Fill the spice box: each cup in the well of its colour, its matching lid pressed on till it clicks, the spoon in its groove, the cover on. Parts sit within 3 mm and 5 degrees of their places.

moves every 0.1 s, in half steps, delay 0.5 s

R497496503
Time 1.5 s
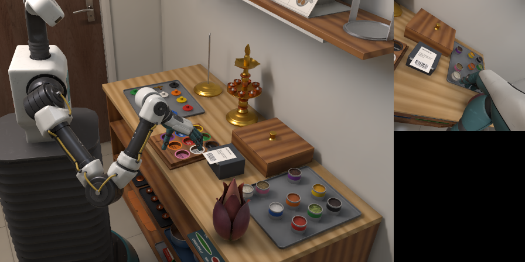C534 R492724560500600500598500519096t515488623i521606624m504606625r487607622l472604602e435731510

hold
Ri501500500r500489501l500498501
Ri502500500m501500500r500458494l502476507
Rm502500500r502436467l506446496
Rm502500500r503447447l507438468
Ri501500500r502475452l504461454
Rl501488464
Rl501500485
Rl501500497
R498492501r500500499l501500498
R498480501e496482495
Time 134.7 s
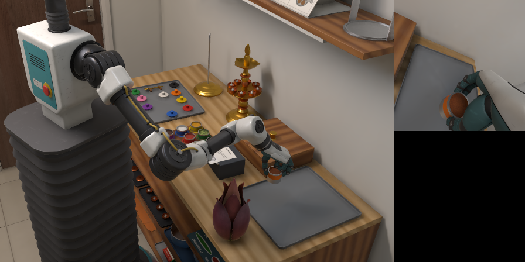C534 R575748555500600500600500506043t515517624i524574625m506574626r490542556l478542551e486696503

B504525492
B505532489
B506538487
B508545485
B509550484
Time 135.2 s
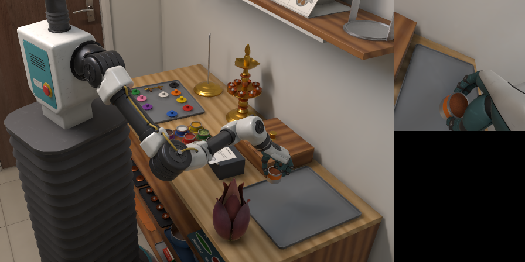C534 R573748556500600500600500506043t515517624i524574625m506574626r490542556l478542551e483696506

B510556482
B511561480
B512565478
B513568477
B513571477
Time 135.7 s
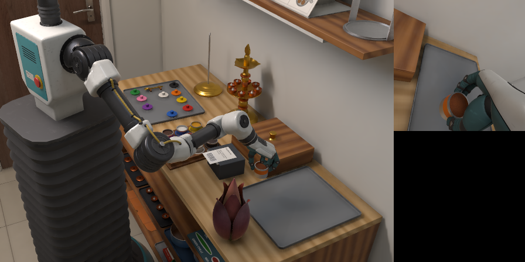C534 R560748564500600500600500501043t515517624i524574625m506574626r490542556l478542551e467696518

B513572476
B513573476
B514574475
B514574476
B514574475
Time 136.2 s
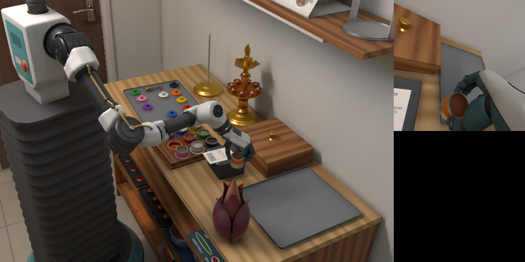C534 R539748579500600500600500494043t515517624i524574625m506574626r490542556l478542551e442696542

B513572476
B513569477
B512566478
B511562480
B510558481
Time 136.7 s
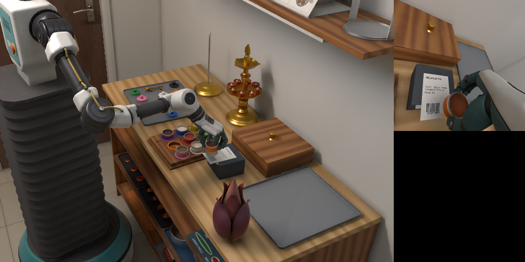C534 R516748599500600500599500485043t515517624i524574625m506574626r490542556l478542551e416696570

B509552483
B508546484
B507541486
B506534489
B505528491
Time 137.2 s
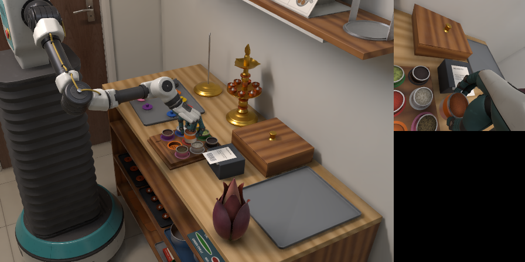C534 R497748618500600500597500477043t515517624i524574625m506574626r490542556l478542551e395696597

B504521493
B502513495
B501506498
hold
hold
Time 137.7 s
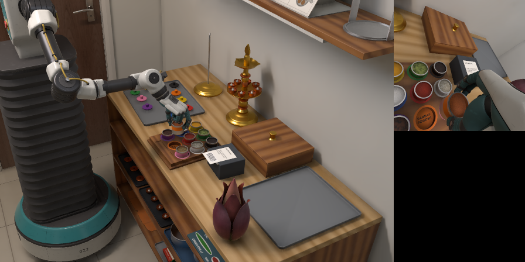C534 R485748631500600500596500472043t515517624i524574625m506574626r490542556l478542551e384696613

hold
hold
R497494505
hold
hold
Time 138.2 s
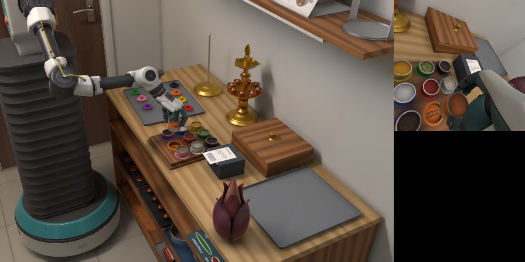C534 R483748634500600500596500471043t515517624i524574625m506574626r490542556l478542551e382696616

hold
R500518503
R498542504
R498568507
R498576507
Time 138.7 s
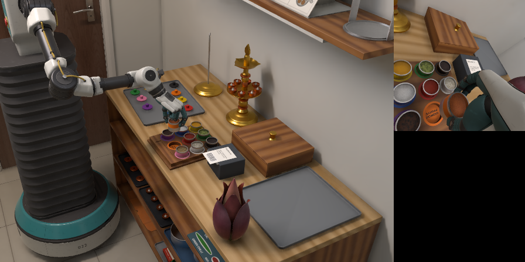C534 R483748634500600500596500471043t515517624i524574625m506574626r490542556l478542551e382696616

R500578506
R498568504
R500556503
R500538503
R498520501
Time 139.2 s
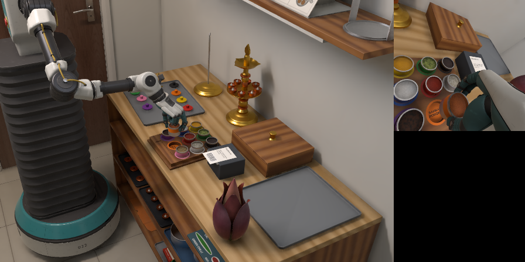C534 R483758634500600500596500471043t515517624i524574625m506574626r490542556l478542551e380705624

hold
hold
hold
hold
hold
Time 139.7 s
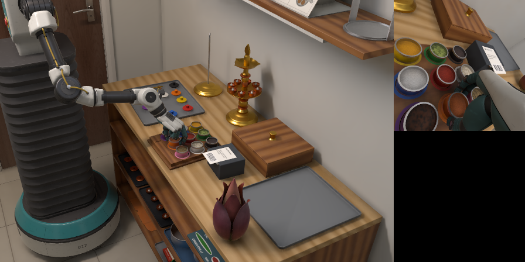C534 R483773635500600500596500471043t515517624i524574625m506574626r490542556l478542551e380712633

R500496500
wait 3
Rt501517497i499492499m500492498r500501500
R500498503t500506499i500497499m500497499r500501500
Rt500499500i500501500m500501500r500499500
R498494501t500497500i500503500m500503500r500499500
R498476501t500495500i500505500m500505500
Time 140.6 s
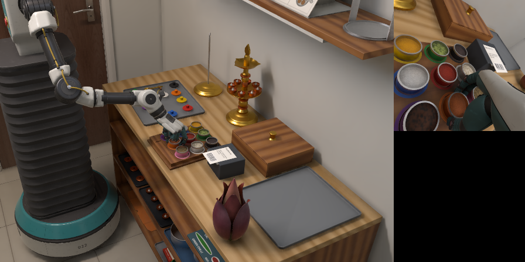C534 R483773635500600500596500471044t515516624i524574625m506575626r490543556l478542551e380711632

R497456503500498500500t500490500i499512500m500512500r500499504l501498502
R493438514500492500500t500493500i499509500m500509500l501497503
R485434529500484500500t500497500r500499507l500499504
R478442551500472500500r500499505l500499503
R471460567500464500500r500500504l500500502
R468478576500460500500r500500502l500500502
R469488574500458500500r500500502l500500502
R469494574501458502500
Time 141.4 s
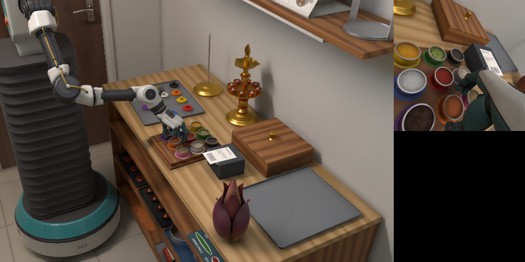C534 R483765636500600500597500474064t515507624i524586625m506586626r490541560l479539553e379707626

R469496574501458502500l500500502
R469496574500458500500
R468498576500458500500l501500502
R468498576500458500500
R469498574501460502500
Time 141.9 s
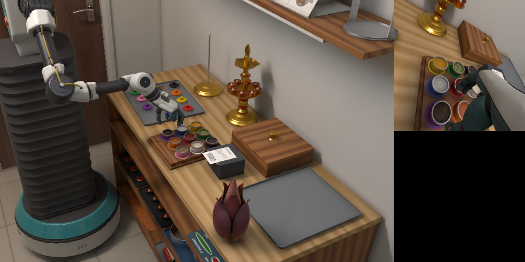C534 R475758652500600500600500505064t515508624i523586625m506586626r490540565l478539557e375706622

R469496574501458502500
R469496574500458500500
R469498574500458500500
R469498574500460500500
R469498574501460502500
